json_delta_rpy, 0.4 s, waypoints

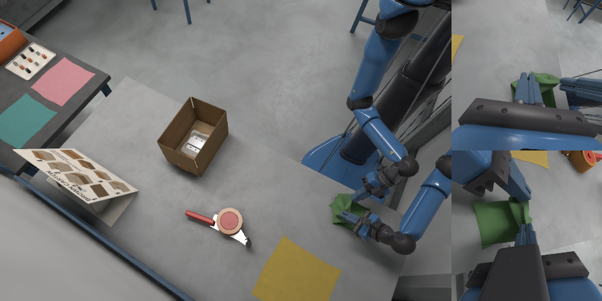R 452 -29 97, 56 -38 -73, 1 -88 47, 2. L 536 -37 90, -22 -73 -65, -97 20 10, 3. Base. Camera 962 -274 1239, -35 -25 -90, -50 86 -5

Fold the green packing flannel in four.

{"right": {"position": {"x": 4.1, "y": -23.1, "z": 26.0}, "rotation": {"roll": 1.3, "pitch": -0.1, "yaw": 0.2}, "grip": 0.00}, "left": {"position": {"x": 3.1, "y": -21.3, "z": 24.0}, "rotation": {"roll": 3.0, "pitch": -0.5, "yaw": 1.0}, "grip": 0.06}, "base": {"forward": 0.1, "left": 0.4, "turn_left": 0.0}}
